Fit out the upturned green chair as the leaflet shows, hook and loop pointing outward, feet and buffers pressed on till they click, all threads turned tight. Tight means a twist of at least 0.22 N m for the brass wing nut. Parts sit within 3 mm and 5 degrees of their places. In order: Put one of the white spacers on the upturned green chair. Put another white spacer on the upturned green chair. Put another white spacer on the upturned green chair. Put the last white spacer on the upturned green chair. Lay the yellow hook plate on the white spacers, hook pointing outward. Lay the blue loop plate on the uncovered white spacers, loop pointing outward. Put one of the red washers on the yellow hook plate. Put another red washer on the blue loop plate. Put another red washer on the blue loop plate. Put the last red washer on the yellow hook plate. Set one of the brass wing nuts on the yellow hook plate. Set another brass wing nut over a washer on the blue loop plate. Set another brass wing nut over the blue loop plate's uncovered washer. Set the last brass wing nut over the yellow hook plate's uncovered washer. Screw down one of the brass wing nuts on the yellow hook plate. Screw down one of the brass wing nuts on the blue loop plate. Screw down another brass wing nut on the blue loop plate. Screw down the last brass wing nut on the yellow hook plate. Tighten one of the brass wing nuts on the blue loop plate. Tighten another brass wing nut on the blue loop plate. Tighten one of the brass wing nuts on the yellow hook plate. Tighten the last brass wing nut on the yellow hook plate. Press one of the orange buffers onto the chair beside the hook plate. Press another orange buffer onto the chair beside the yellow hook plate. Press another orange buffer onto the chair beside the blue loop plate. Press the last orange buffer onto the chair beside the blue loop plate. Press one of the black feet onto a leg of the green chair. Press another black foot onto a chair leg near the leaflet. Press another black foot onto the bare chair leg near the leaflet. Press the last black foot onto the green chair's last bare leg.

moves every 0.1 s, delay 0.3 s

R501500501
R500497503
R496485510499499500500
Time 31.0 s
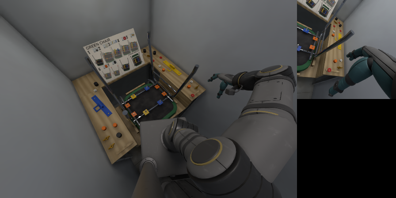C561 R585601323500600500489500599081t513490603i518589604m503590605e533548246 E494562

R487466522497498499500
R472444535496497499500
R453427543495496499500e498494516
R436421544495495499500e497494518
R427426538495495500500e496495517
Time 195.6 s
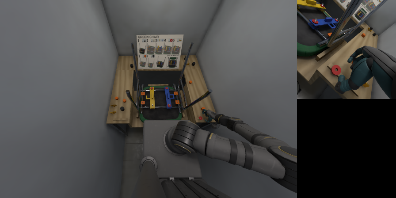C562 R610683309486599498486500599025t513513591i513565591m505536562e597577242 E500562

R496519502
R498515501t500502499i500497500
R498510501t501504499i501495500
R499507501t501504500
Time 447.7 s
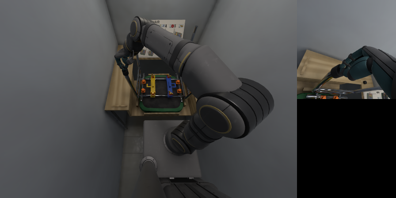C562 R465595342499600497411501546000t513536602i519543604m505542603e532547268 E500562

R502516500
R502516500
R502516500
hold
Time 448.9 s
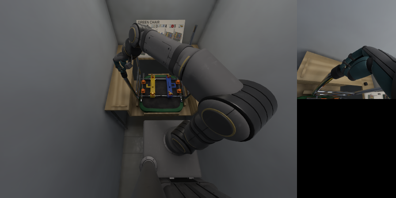C562 R463598340497600498411499546000t513537601i519542603m504542603e533547268 E500562

R500501503
R503492507
R506482512
R509472522500503500500
R508470530501506500500
R500486539501512500500t500494503i501504501m501505502
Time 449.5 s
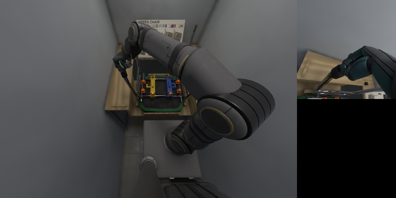C562 R463597340499600496411501546000t513537602i519542603m504542603e532547268 E500562

R490507542501517500500t500495503m501505503
R485525541501519500500
R484532536500519500500t500498501
R488529528500516500500m500501500
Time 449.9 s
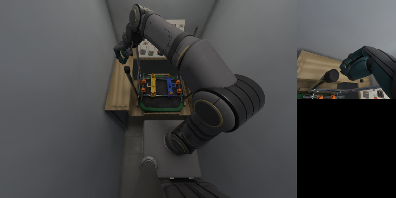C562 R465589348499600497414501550000t513536602i519544604m505543603e530547272 E500562

R492523519500512500500
R496514511
hold
hold
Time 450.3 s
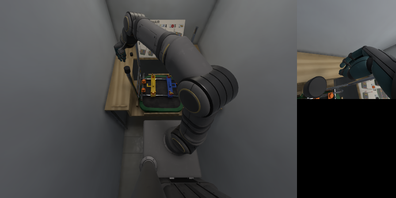C562 R461597359499600497425501567002t513532604i520547605m505547606e524549279 E500562

R500501501500501500500
hold
hold
hold
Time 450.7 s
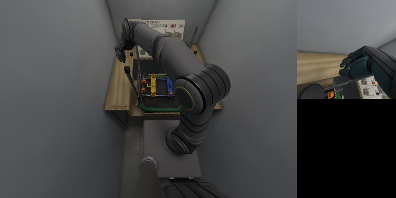C562 R460600362499600497430501571002t513532604i520547605m505547605e522550281 E500562

hold
B505500500
B514501500
B526502500
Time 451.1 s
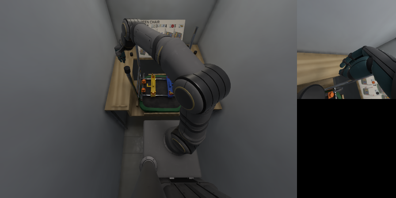C562 R460600362499600497430501571002t513532604i520547605m505547605e522550280 E500562

B536503500
B545504500
B552505500
B558505500
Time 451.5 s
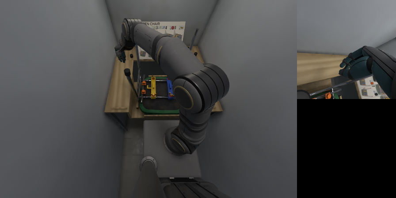C561 R458595369499600498429501570002t513532604i520547605m505547605e522545288 E500562

B563505500
B568506500
B570506500
B570506500
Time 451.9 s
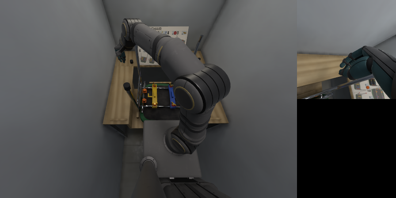C562 R460599367499600497430501571002t513532604i520547605m505547605e523548283 E500562

B567506501
B564506501
B560505500
B554504500
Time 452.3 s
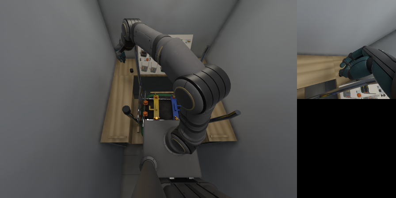C562 R464595366499600497430501572002t513532604i520547605m505547605e527544281 E500562

B546504500
B537503500
B527502500
B517501500
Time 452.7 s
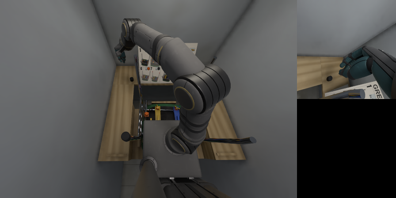C562 R463596365499600497430501571002t513532604i520547605m505547605e527545281 E500562

hold
hold
hold
hold
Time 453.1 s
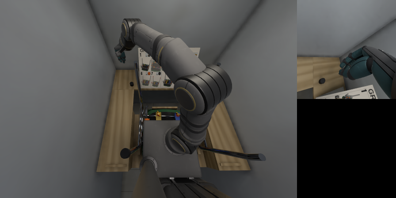C562 R464596362499600497430501571002t513532604i520547605m505547605e528544279 E500562

hold
R501500499500501500500t500499500i500501500
R500502500500504499500t500493500i500507500m500506500
R499508502500508499500t500488500i500512500m500512500
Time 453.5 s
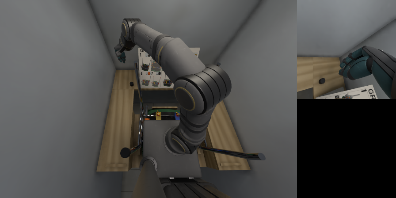C562 R465595363499600497430501571002t513532604i520547605m505547605e528544280 E500562

R495524506500513497500t500483500i500516500m500517500
R491542511501517495500t500485500i500515500m500515500
R486558514502519493500
R484566516504520492500
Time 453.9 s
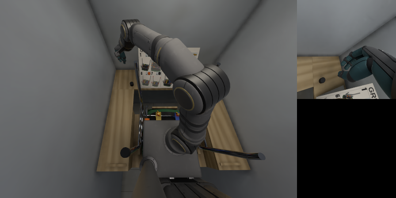C562 R465597363499600497434502575018t513525604i520555605m505555605e528544280 E500562

R487571516505521493500
R492573516505522495500
R502573516505523497500t500499500
R510572516504523499500
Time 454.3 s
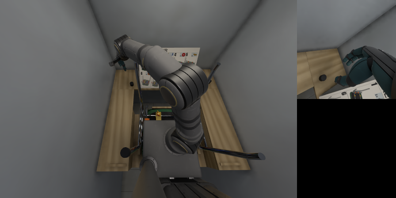C562 R461614368506600498451505587042t513513604i520567605m505567605e520547285 E500562

R515569514502522500500
R517565512501519501500
R514554509501514501500
R510542505501510500500
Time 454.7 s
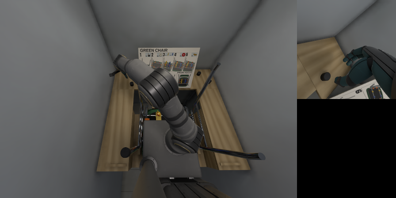C562 R461637373510599500474503596043t513512604i520567605m505567605e507555289 E500562

R506525502
R503513500500503500500
hold
hold
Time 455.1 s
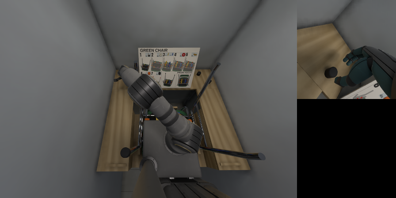C562 R465654376510600499489502599043t513512604i520567605m505567605e498564292 E500562

hold
R501499499
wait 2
R501498498
R502498498
R502498498
hold
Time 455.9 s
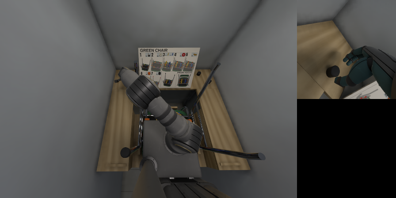C562 R465656377509600499491502600043t513512604i520567605m505567605e497566292 E500562

hold
R500507501
R500515503
R500522503
R501523501
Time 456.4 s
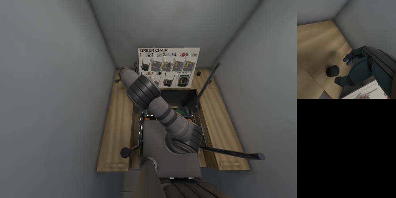C562 R466656376509600499491502600043t513512604i520567605m505567605e497566292 E500562

R501519500501500501500
R501515499t500503500i500498500m500497500
R501510499t500505500i500495500m500495500
R501506499t500505500m500495500
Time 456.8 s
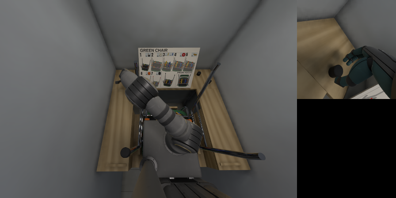C562 R465662377510600499491502600043t513512604i520567605m505567605e495569294 E500562

Rt500505500i500495500m500495500
Rt500504500i500496500m500495500
Rt500504500i500496500m500495500
Rt500504500i500496500m500495500
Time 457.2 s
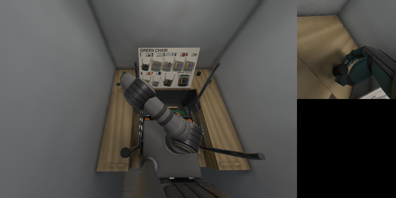C562 R465666377509600499491502600035t513515604i520563605m505563605e493571294 E500562

Rt500499500i500496500m500499500
Rt500499500i500496500
Rt500502499i500501500m500498499
Rt501510498i499499499m500496498
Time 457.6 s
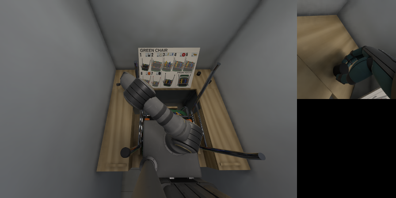C562 R465666377509600499491501600027t513519605i520559605m505558606e493572294 E500562

Rt501516497i499496499m500493498
Rt501516497i499494499m500493498
R500498499m500492498
R499488500500499500500i499493498
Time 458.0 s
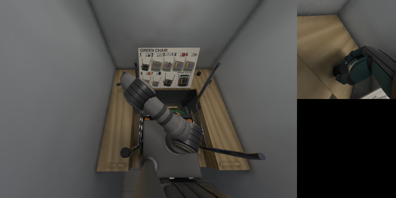C562 R465666377509600499491502600027t513518604i520558605m505558605e493572294 E500562

R498476500500498500500m499491497
R494460500500495500500t501514496
R490448499499493501500t501515496
R486438500499489501500t501516496
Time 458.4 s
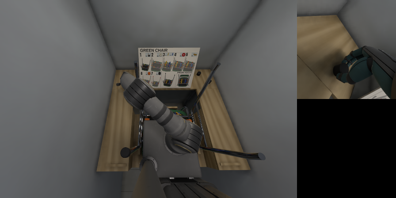C562 R465666377509600499491502600024t513521604i520558605m506558605e493571294 E500562

R486432500499486501500
R491429501499485501500
R497428502499484501500
R506428502499485501500
